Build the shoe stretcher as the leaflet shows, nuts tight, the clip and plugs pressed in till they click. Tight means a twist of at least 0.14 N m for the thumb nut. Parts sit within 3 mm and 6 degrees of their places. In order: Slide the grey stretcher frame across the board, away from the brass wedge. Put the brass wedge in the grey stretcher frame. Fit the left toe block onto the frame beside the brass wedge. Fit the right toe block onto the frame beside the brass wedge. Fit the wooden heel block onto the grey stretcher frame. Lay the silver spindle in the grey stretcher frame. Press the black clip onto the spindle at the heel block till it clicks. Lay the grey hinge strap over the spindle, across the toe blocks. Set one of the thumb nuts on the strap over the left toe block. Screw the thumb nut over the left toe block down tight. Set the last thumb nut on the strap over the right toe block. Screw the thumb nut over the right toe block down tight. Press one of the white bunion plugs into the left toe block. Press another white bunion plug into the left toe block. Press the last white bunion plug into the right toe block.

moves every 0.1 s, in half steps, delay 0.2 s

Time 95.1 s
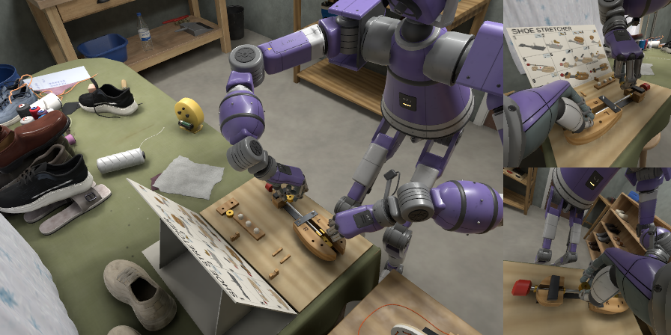C543 R511691422504600501596496529012t515532624i524559625m506560625r490542556e487623478 L536697399473587542593513534000t515458624i521448626m504451625r488450621e647664385

R549502468500420500500e554500414
R538510476499438502500e546504434
R525520484499460502500e533508460 Li500503499
R510516493500480500500
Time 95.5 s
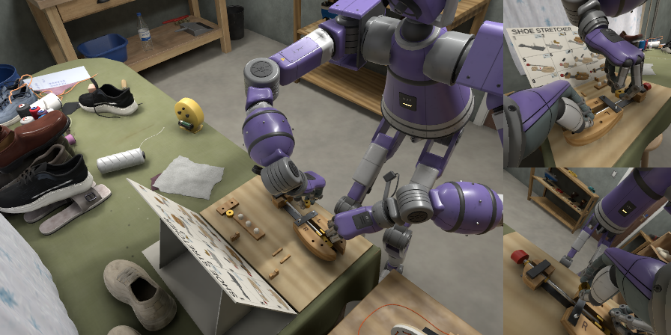C543 R521691417503600503569496573012t515532624i524559625m506560625r490542556e496624463 L536697399472587541593514534000t515458624i521448626m504451625r488452620e647665385

R501506496
hold
hold
R501508498
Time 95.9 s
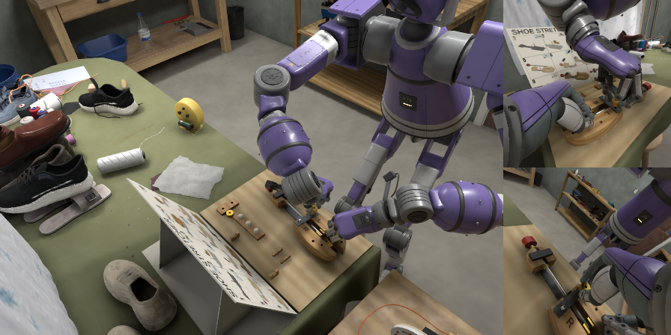C543 R524694415502600503553496585012t515532624i524559625m506560625r490542556e500625457 L536697399472587541593514534000t515458624i522449625m504451625r488452620e647665385

R501512498499502502500
R500510500
hold
hold
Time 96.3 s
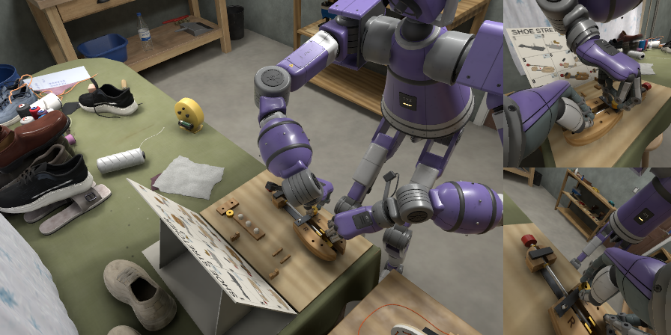C543 R524696415501600503554497584012t515532624i524559625m506560625r490542556e500626457 L536697399472587541593514534000t515458624i522449625m504451625r488452620e647665385

hold
Rt503520493i497488496r500501500
R501500498e499518504 Lt501496499i499504499
Re499536510
Re502550513
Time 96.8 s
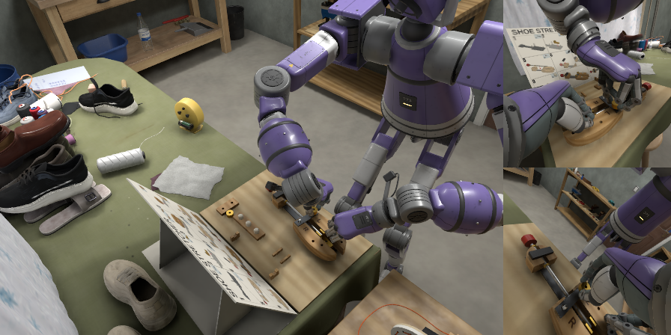C543 R524696415501600503554497584012t515532624i524559625m506560625r490543556e500626457 L536697399472587541593514534000t515458624i522449626m504451625r488452620e647665385

Re507550512
Re509550511 Lt501497499i500503499
Re512548510
Re515544506
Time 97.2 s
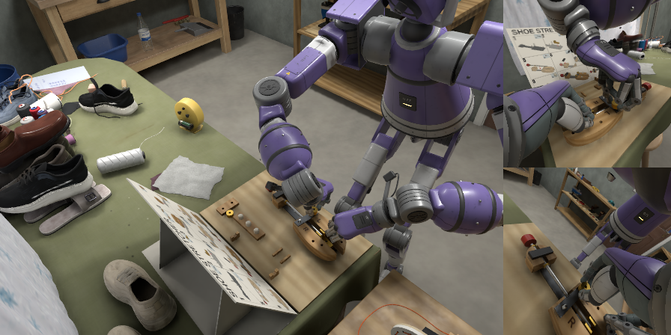C543 R524696415501600503554497584012t516532624i523560626m506560625r490543556e501635460 L536697399472587541593514534000t515458624i521449626m504451625r488452620e647665385

hold
hold
hold
R500504500500506500500t501519493 Lt500497499
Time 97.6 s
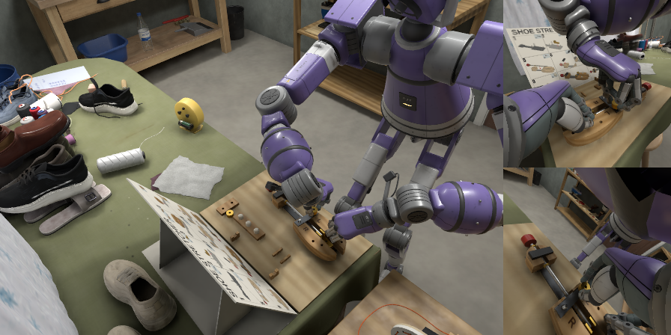C543 R524696415501600503554497584012t516532624i523560626m506560625r490543556e503643461 L536697399472587541593514534000t515459624i522449626m504451625r488452620e647665385

R500508500500518500500e491498510
R500508500500548500500e474486526
R500504500500578500500t501519494i499490496m500492496e460488551
R500504500499600498500
R500504500499610498500
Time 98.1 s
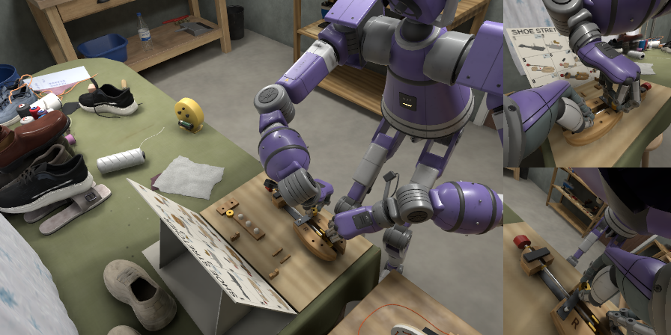C543 R524697415501600503566497575012t515532624i523559625m506559625r490543556e501642463 L536697399472587541593514534000t515459624i522449626m504451625r488452620e647665385

R498504499498614499500
R498504499500616500500t503519494
R498504499501616498500
R498504499499614498500
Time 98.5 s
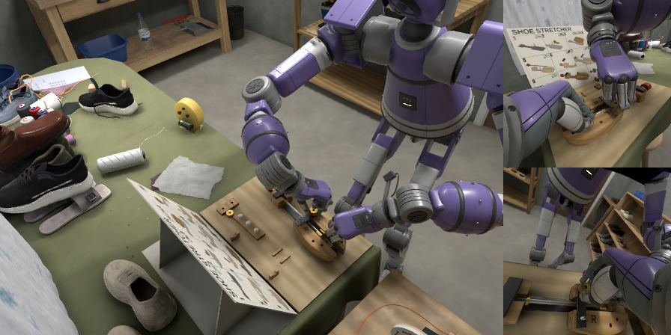C543 R524697415502600500600498500012t514532624i524558625m506560625r490543556e491645486 L536697399472587541593514534000t515459624i522449626m504451625r488452620e647665385

R500504500498614499500e485498596
R500504500498608499500e500514579
R502504501499606498500t504518494e525554564
R500504500498608499500e539572545
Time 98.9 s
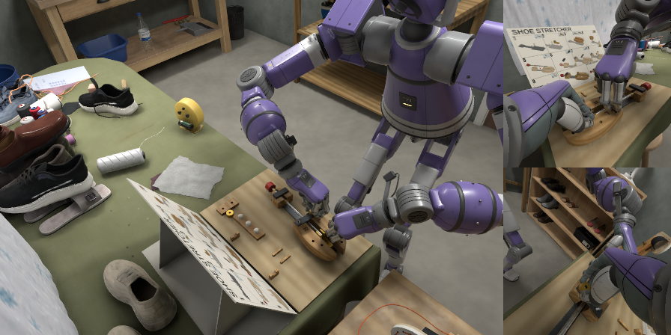C543 R524697415501600498576498435012t514532624i524558625m507560625r490543556e488646501 L536697399472587541593514534000t515459624i522449626m504451625r488452620e647665385

R500504500500612500500
R501504498498614499500
R501504498498616499500
R498502499500614500500t505518494 Lt501496499
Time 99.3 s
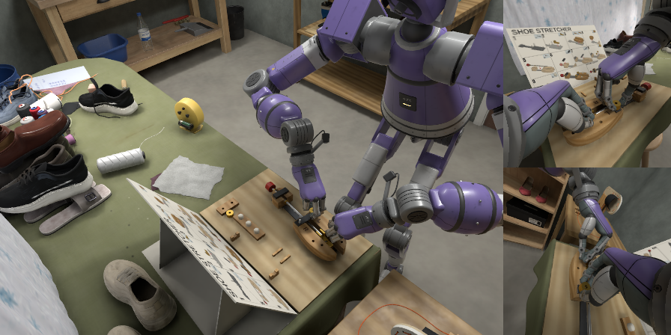C543 R524697415500600497512497401012t514532624i524558625m507560625r490543556e494657510 L536697399472587541593514534000t515459624i522449626m504451625r488452620e647665385

R498502499500616500500
R500502500499612502500t504516495i497492497m499492497
R502502501499580502500t501507498i499496499m500497499e559532434
R502502501501540502500t499500500i501500500m500501500
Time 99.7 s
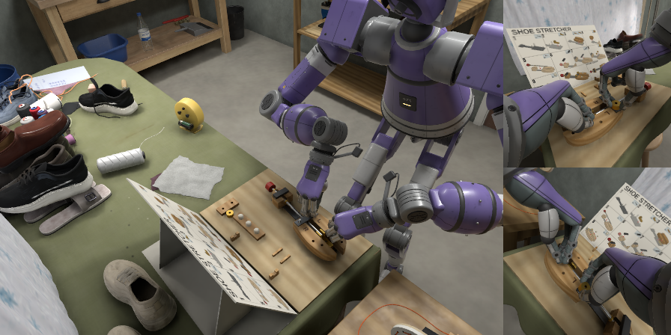C543 R524697415498600497436497423012t515532624i524558625m506559625r490543556e508672500 L536697399472587541593514534000t515458624i522449626m504451625r488452620e647665385

R500502500502480501500t499499500i501500500m501501500 Lt500497499
R500502500502426501500t499498500i500501500m500502500
R500500500500396500500t499498500i499502500m500502500e424448582
R500500500500386500500t499496500i500504500m500504500
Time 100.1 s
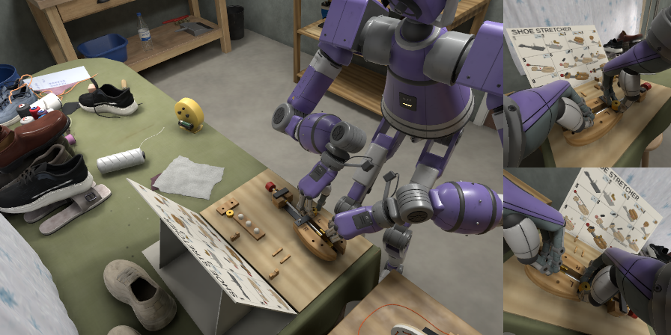C543 R524697415497600498417496445015t515530624i525560625m506561625r490543556e514676493 L536697399472587541593514534000t515458624i522449626m504451625r489452619e647665385

R500500500501386498500i500504499m500504499
R498500499501386498500t500499500m500502500
R496500499501386498500i500502500m500501500r500499503
R496498499499390498500i499502501r500499505
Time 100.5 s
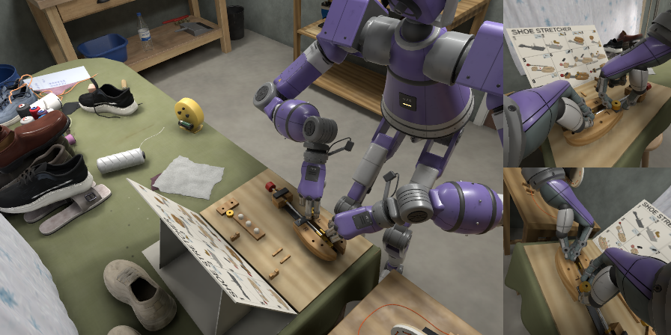C543 R525697415498600497478497402023t514527624i525564625m507565625r490543556e499664508 L536697399472587541593514534000t515458624i522449626m504451625r488452619e647665385

R497498497499392498500t501500500m500501500r500499505e468446468
R497498497499396498500r500499505
R497498495501394498500r500499505
R499500496501390498500r500499504
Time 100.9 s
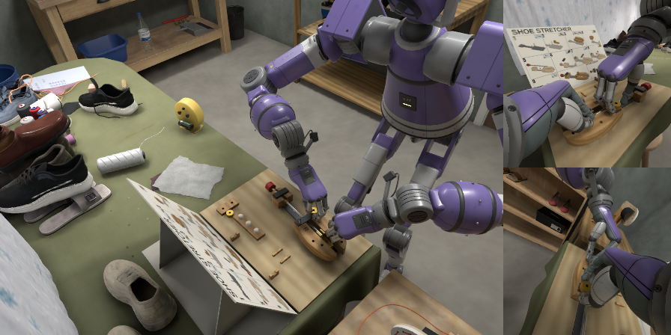C543 R524697416501600498553498415024t514527624i524567626m507566625r490542560e491651507 L536697399472587541593514534000t515458624i522449626m504451625r488452619e647665385

R501500496500386500500
R501500496500384500500r500499501
R501500498502386501500e526472389
R501500498502388501500
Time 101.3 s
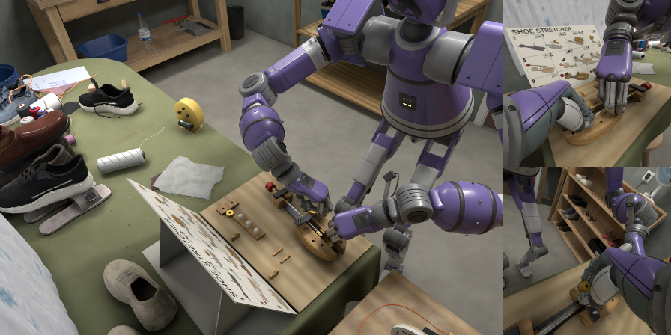C543 R524697415503600499597497476025t515527624i524567626m507567625r490541565e491649490 L536697399472587540593514534000t515458624i522449626m504451625r489452619e647665385

R499500498501386502500t500505500i500494500m500496500e536460398
R501502498501386502500e536448406
R499500498501408502500t500505500i500494499m500496500
R500502500501452502500t500499500i500494500m500496501
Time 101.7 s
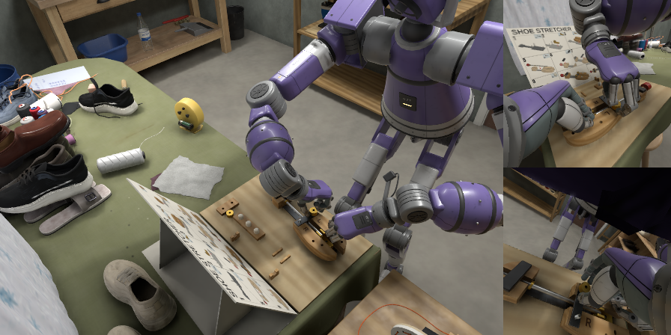C543 R524697415504600501585496553023t515528624i524566626m507566625r490540566e497643469 L536697399472587541593514534000t515458624i522449626m504451625r489452619e647665385

Ri500499500m500495501
Rm500495500
R499502498499528502500t500505499i499497499m500498499
R499502498500574500500t500512497i499493498m499496497r500500498e470508547
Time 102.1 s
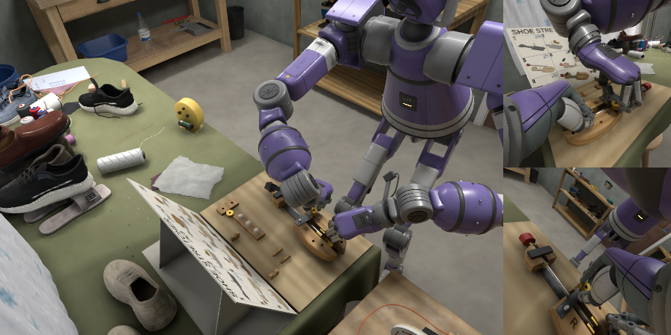C543 R524697415502600503556497583016t516529625i524559626m507561626r490540566e501638461 L536697399472587541593514534000t515458624i522449626m504451625r489452619e647665385

R498502499500610500500t501516495i499491497m499493496r500500497
R498502499500624500500t502517495i499491497m499491496r500500497
R498502499500630500500t503517495i498491497m500490496r500500497e453518618
R500500500499630498500t504518495i497490497r500500497
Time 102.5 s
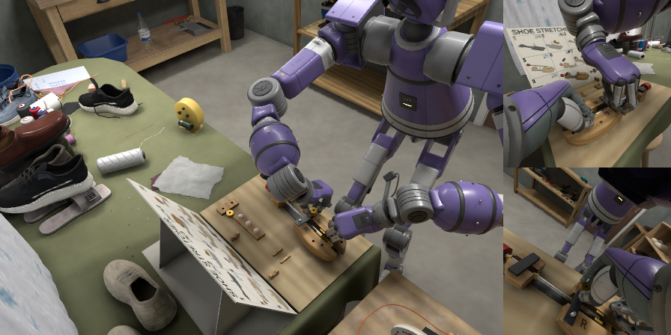C543 R524697415502600501585497552013t514531624i524558625m506560625r490540564e496640469 L536697399472587541593514534000t515458624i522449626m504451625r489452619e647665385

R498500499499624498500r500500497e468502616
R498502499499614498500r500500497
R500502500498608499500
R502502501498604499500r500501497e505528576
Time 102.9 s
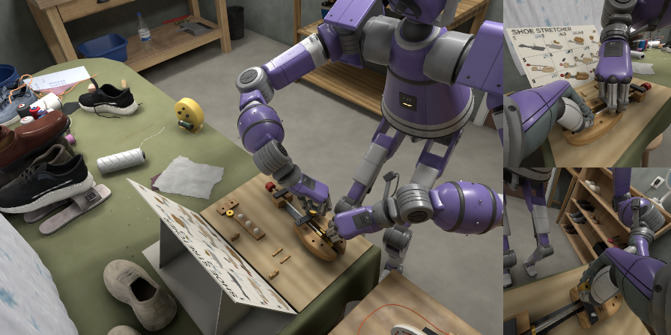C543 R524697415502600499594498465012t514532624i524558626m506560625r490540560e488642492 L536697399472587541593514534000t515458624i522449626m504451625r488452619e647665385

R502502501498600499500e528568562
R502502501498608499500e552602549
R500502500500614500500i498489496r500501499
R498502499500624500500e565592490
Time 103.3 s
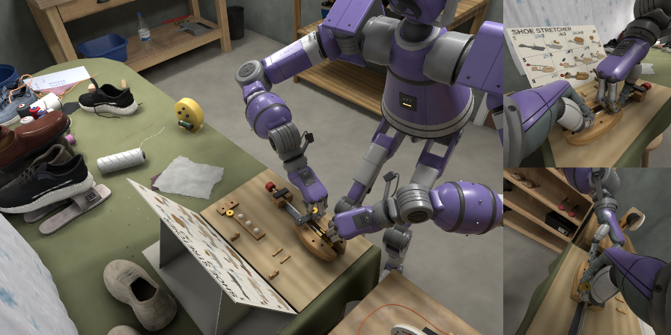C543 R524697415501600497538497408012t514532624i524558626m506560626r490541557e492653509 L536697399472587541593514534000t515458624i522449626m504451625r489452619e647665385

R499502498499626502500
R498502499498630501500t505517494m499490495r499501499
R498502499499630502500e587570409
R500500500499606502500t502509497i499495498m500495498
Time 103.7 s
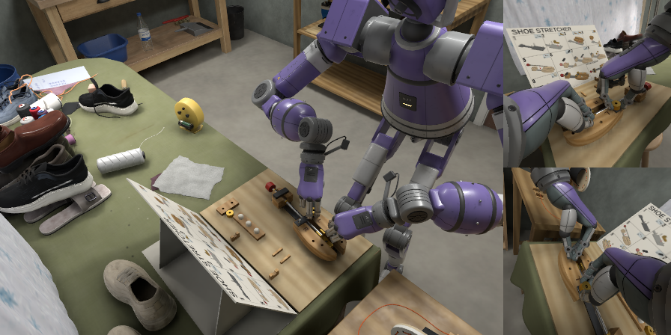C543 R524697415499600497466497406012t514532624i524558626m506560626r490542556e502666506 L536697399472587541593514534000t515458624i522449626m504451625r489452619e647665385

R502500501501562502500t499500500i500499500m501501501r501499501
R502498501501500502500t499500500i500501500m501502501
R500498500502440501500t499499500i500502500m500502500
R498498499500400500500t500498500i499502500m500502500e425450578
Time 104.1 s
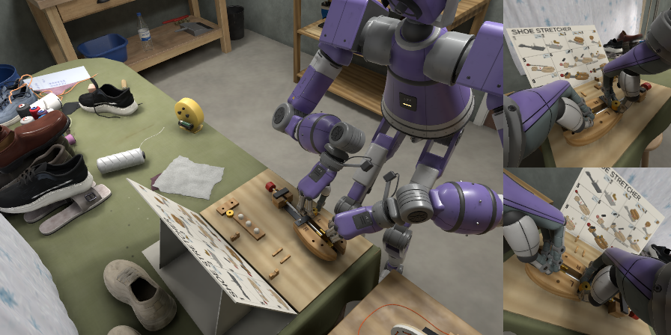C543 R524697415497600498413496450013t515531624i525559626m506560626r489542555e515677492 L536697399472587541593514534000t515458624i522449626m504451625r489452619e647665385

R498498501500386500500t500497500i499502500m500503500
R499500502500386500500t500495499i499507499m500505499r500499503
R500500500501386498500t500497500m500504499r500499505
R498500499501388498500t501500500r500500507
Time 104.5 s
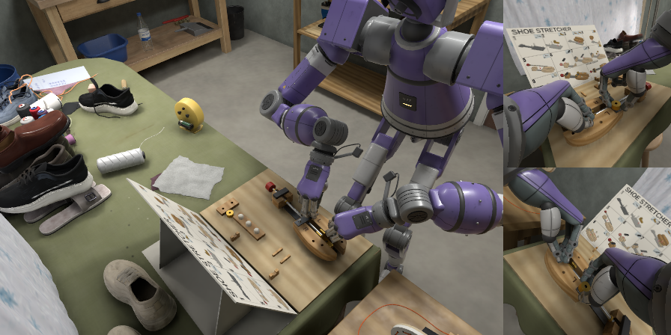C543 R524697415497600497454496411019t514528624i524562626m506563626r490542556e504669504 L536697399472587541593514534000t515458624i522449626m504451625r489452619e647665385

R496498499499390498500i500501500r500499506
R497498497499392498500i500499500e464440475
R497498497499396498500r500500502
R497498495501394498500
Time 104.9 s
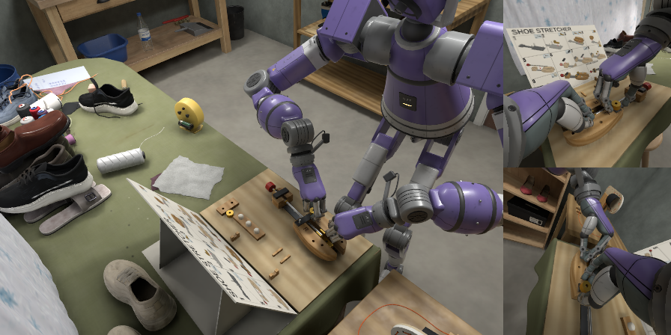C543 R524697416500600498531498405026t515526624i524568625m507567625r490541563e493655510 L536697399472587541593514534000t515458624i522449626m504451625r489452619e647665385

R501500496501392498500
R501500496501388498500r500500501
R501500496500384500500
R501500496500384500500e523474386
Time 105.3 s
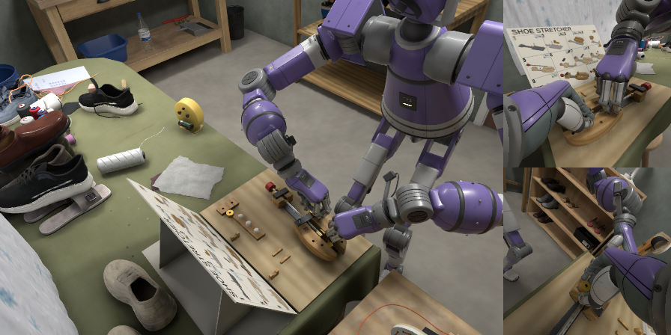C543 R524697415502600498587497452025t515527624i524567625m507567625r490540565e490649497 L536697399472587541593514534000t515458624i522449626m504451625r489452619e647665385

R501500498502386501500
R499500498501388502500e536466398
R501500496501384502500e537448402
R499500498501400502500e527436420
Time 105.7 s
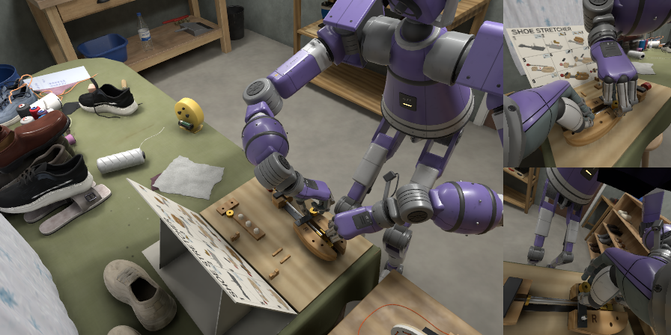C543 R524697415504600501592496540025t515527624i524567625m507567625r490540566e497644471 L536697399472587540593514534000t515458624i522449626m504451625r489452619e647665385

R498500499501440502500
hold
hold
R499500498500500500500
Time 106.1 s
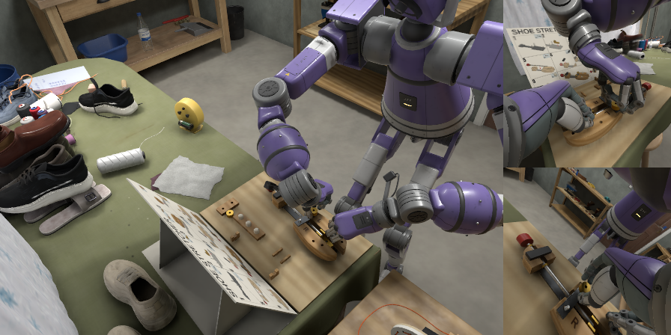C543 R524697415502600503557497582025t515527624i524567625m507567625r490540566e501636460 L536697399472587541593514534000t515458624i522449626m504451625r489452619e647665385

hold
hold
R500504500t500503500i500497500m500496500e499492498
R502504499t500505500i500496500m500495500e499490496
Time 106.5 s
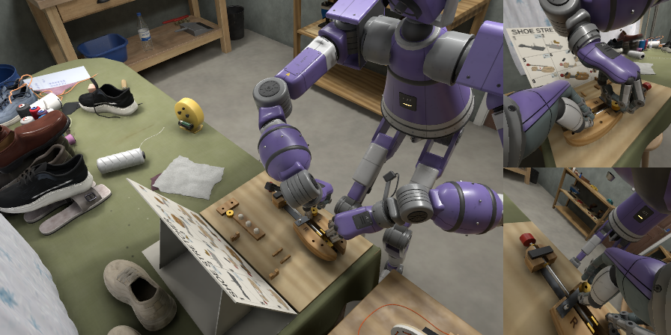C543 R524697415502600503556497583025t515527624i524567625m507567625r490540566e501636460 L536697399472587541593514534000t515458624i522449626m504451625r489452619e647665385

Ri500496500m500495500
R501502498t500499500i500495500m500495500
Ri500496500m500495500
R500502500500508500500i500495500m500498500
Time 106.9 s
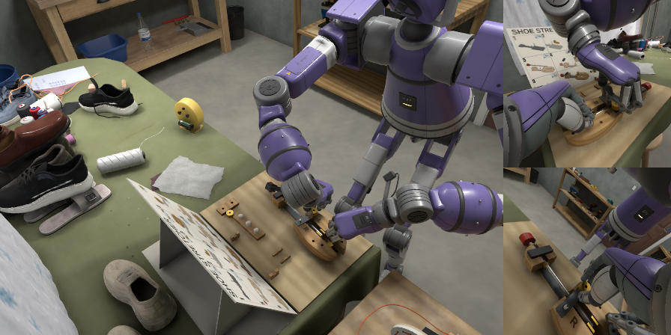C543 R524697415502600503556497583018t516530625i524563625m507563625r490540566e501634460 L536697399472587541593514534000t515458624i522449626m504451625r489452619e647665385

R500502500500548500500t500505499i499499499m500498499e478496527
R498502499500594500500t501513497i499496498m499496497r500500497
R498500499500622500500t502519494i498493497m499493496
R498500499500626500500t503518494i499492497m499491496
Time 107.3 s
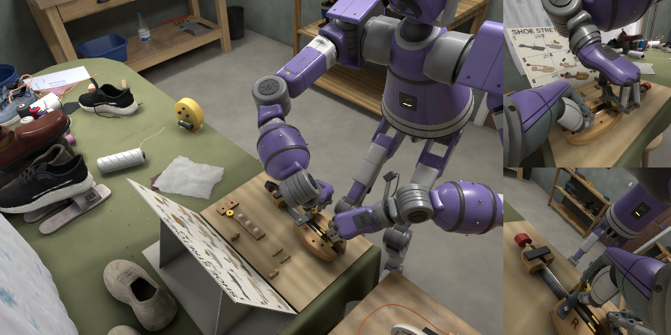C543 R525697415502600502566497575017t515528624i524560626m507560626r490540566e499634462 L536697399472587541593514534000t515458624i522449626m504451625r489452619e647665385

R500500500501626498500t503517495r500500497
R500500500499628498500e460504622
R500498500498616499500i498492497r500500497
R500498500498606499500r500500497
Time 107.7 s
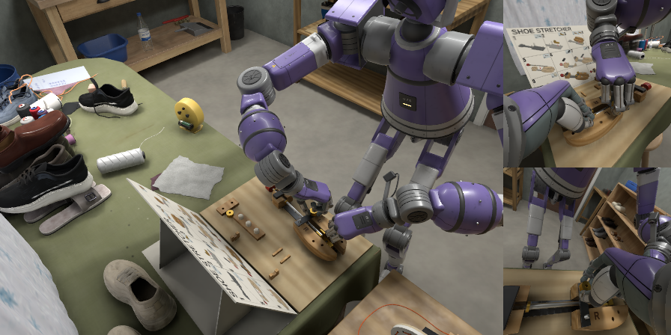C543 R524698415502600501600498498013t514532624i524560625m506560625r490540563e489637482 L536697399472587541593514534000t515458624i522449626m504451625r489453619e647665385

R500500500498594499500
R500500500498586499500r500501497e490480547
R502498501499580498500
R502500501499580498500
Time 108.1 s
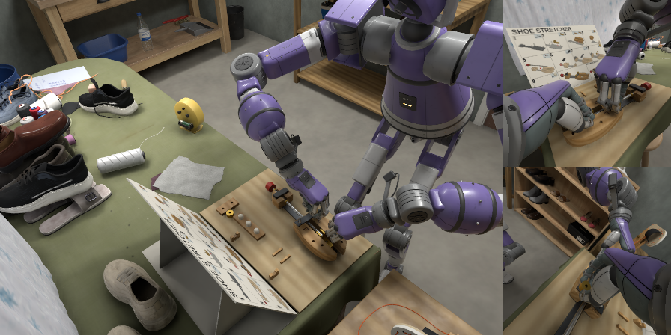C543 R524698415501600498570498429013t514532624i524560625m506559625r491540559e485636500 L536697399472587541593514534000t515458624i522449626m504451625r489452619e647665385

R502500499498584499500i498491497r499501499
R502500499500592500500
R501498498500602500500e523562478
R501498498500614500500
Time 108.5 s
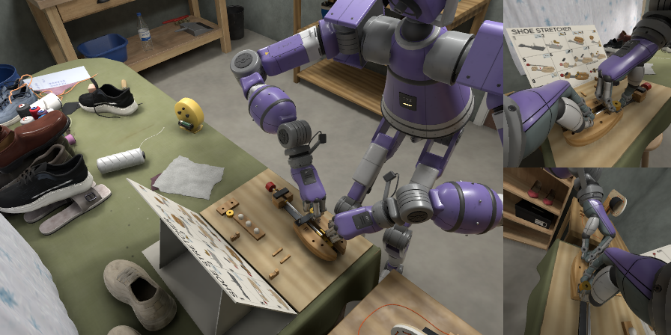C543 R524698415500600497512497401012t514532624i524560625m505560625r490542557e486641506 L536697399472587541593514534000t515458624i522449626m504451625r489453619e647665385

R501498496498624501500
R499498496499626502500e562572401
R501498498499604502500t502508498i499496499m500496499 Lt501497499
R502498501501560502500t500501500i500501500m500501500
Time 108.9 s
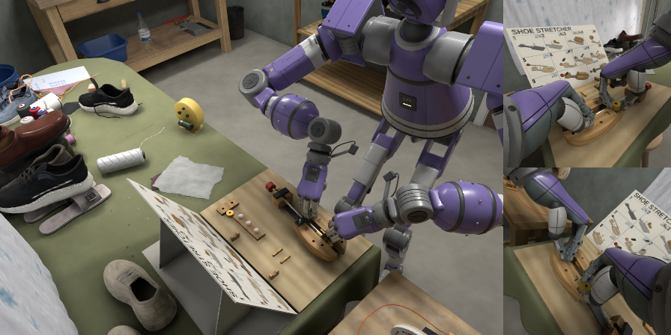C543 R524698415498600497446497416013t514532624i524560625m505559625r489542556e492652497 L536697399472587540593514534000t515458624i522449626m504451625r489453619e647665385

R500496500502500501500t501500500m500501500
R500496500502440501500t501499500i500502500m500501500e460464543
R498498499502402501500t501498500i500502500m500501500
R499500502502388501500t500498499i500503500m500502499
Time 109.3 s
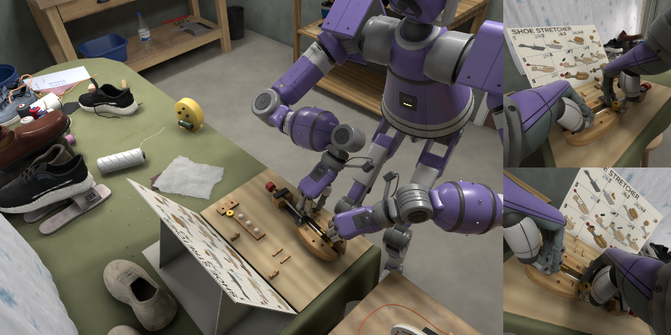C543 R524697415497600498418496443016t514530624i524561625m505561626r489542556e496657490 L536697399472587541593514534000t515458624i522449626m504451625r489453619e647665385

R499500502502384501500t499498499i500503500m500503499e454426578
R499502502501384498500t500499500m500504500r500499502
R498502501501392498500r500499504e467418528
R498500501501408498500i500501500r500499505
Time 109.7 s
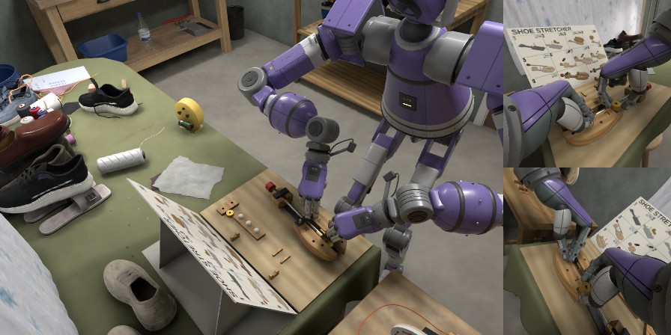C543 R525697415498600497473497404021t514528624i524564625m505563625r489542556e488647502 L536697399472587541593514534000t515458624i522449626m504451625r489453619e647665385

R494498498501418498500t501500500i500501500m501501500r500499506
R497500497501422498500i500501500r500499505
R497500495501422498500
R499500498501420498500i500501500r500500502
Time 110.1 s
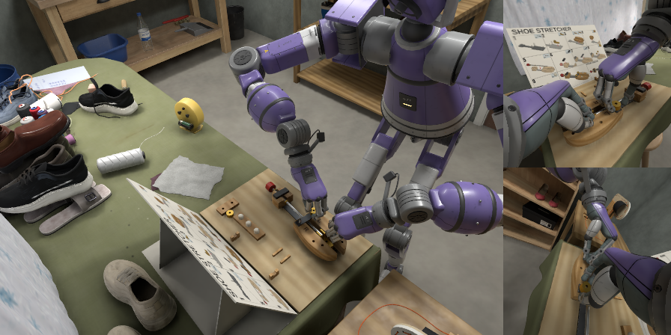C543 R525697416500600497540498408023t514527624i524565625m506566625r490541562e483632504 L536697399472587541593514534000t515459624i522449626m504451625r489453619e647665385

R499500498501412498500
R501500498501398498500
R501500496501388498500e526514403
R501500496500386500500
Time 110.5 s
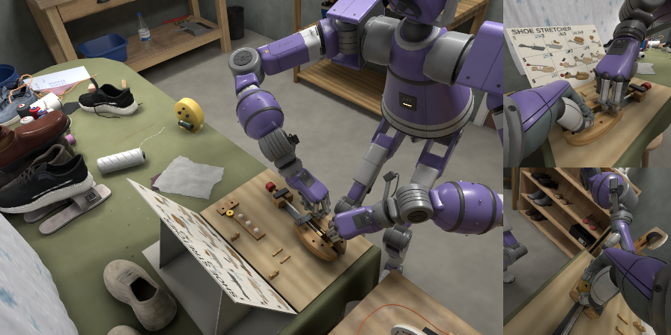C543 R524697415502600498583497444024t515527624i524566625m506567625r490540565e484632496 L536697399472587540593514534000t515459624i522449626m504451625r489453619e647665385

R501500498500384500500
R501502498501384502500m500499500e548490391
R501502498501388502500t500504500i500496500m500495500
R499500498501388502500
